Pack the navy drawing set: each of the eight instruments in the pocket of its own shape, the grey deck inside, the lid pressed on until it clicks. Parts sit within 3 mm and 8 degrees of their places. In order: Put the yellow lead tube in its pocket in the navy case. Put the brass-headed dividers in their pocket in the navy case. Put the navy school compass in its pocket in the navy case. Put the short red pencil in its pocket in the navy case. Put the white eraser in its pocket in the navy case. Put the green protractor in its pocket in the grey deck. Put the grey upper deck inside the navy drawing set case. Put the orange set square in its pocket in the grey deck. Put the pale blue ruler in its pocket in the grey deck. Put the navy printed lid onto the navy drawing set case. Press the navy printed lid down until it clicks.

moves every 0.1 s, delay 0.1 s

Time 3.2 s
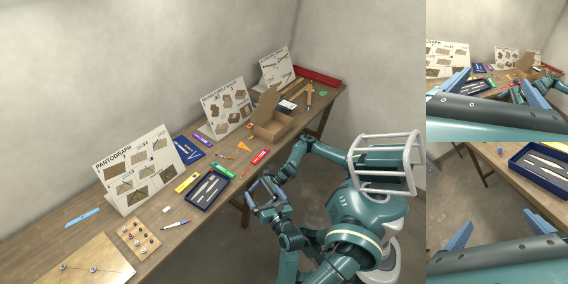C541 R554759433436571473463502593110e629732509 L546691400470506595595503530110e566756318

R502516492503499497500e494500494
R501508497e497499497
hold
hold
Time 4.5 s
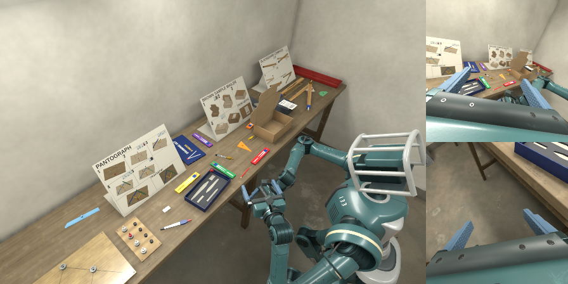C541 R554767429439576475462500593110e626732506 L544690408481508598598497519110e562756323

L498500538498512494500e485492526
L500501543497513495500e484487530
L504502548496513495500e484484532
L508503552494513496500e485481534
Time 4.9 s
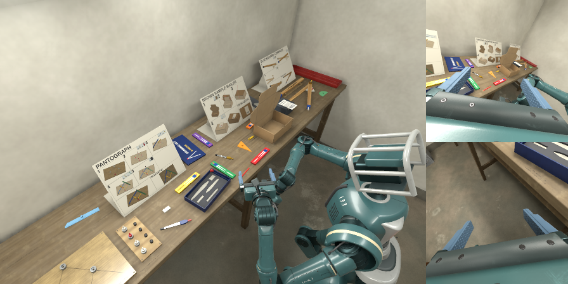C541 R555767429439576475462500593110e626732506 L543691425500512599599489501110e555751335

L512505555492513497500e486476535
L515507556491513499500e488473535
L517509555489511501500e490470534
L518511553488509502500e492465532
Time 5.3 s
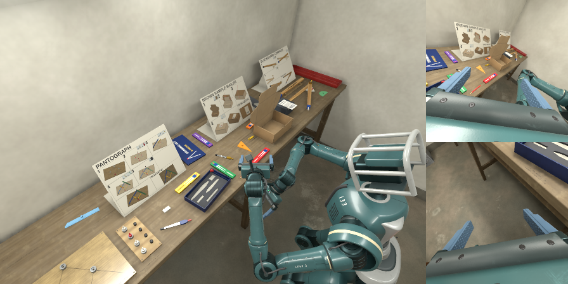C541 R554767429439576475462500593110e626732506 L549693449520524595597484484110e549741350

L517514549488508504500e495464530
L514516545487506505500e498463528
L511516540487504506500e501464528
Re500498500 L508516534488502507500e503466524
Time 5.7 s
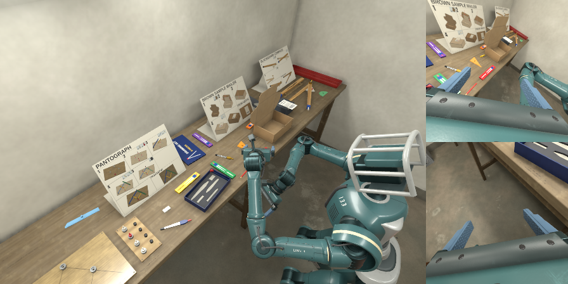C541 R554767429439576475462500593110e626732506 L556700470528543586596486476110e547726364

L505515528489501508500e505468520
L500514523490500508500e506471517
L497510518492499508500e507474514
L496508513493498507500e506478511
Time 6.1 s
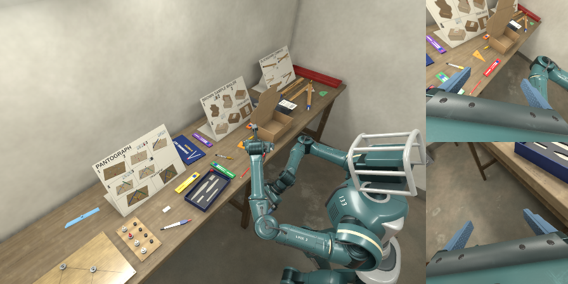C541 R554767429439576475462500593110e626731506 L557706482523559577597493476110e549712374

L496506509494498506500e506482509
L496503507496498504500e505485506
L497503504498499503500
hold
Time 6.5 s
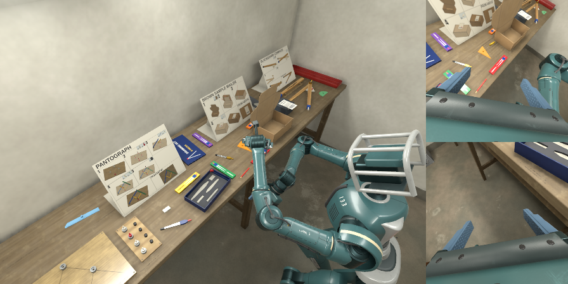C541 R555767429439576475462500593110e626732506 L556708485516566573598499479110e552704378

hold
L500500500
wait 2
R500497500e500498500 L500497500e500496500
R500490500e500491500 L500490500e500489500
R500482499e500483500 L500482500e500482501
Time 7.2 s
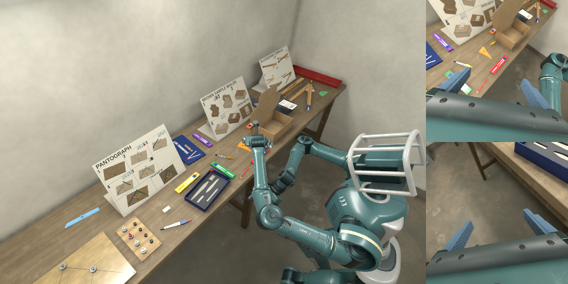C541 R554767429439576475462500593110e626731506 L556708486516567573598500479110e552703378

R500477499e500478500 L500477500e501478501
R500477500e500479500 L500477500e501478502
R500480500e501481500 L500480500e500481501
R500486500e501484500 L500486500e499484499
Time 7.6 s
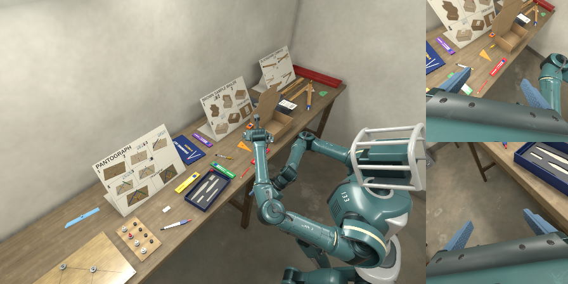C541 R554758429439576475462500593110e626723506 L555699486516567573598500479110e553694378

hold
hold
hold
L500499500
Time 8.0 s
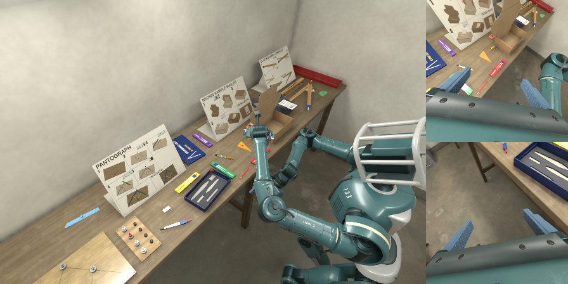C541 R555754429439576475462500593110e626719506 L556695486516567573598500479110e552690378

hold
B501501498
B507503491
R500500500 B515507479
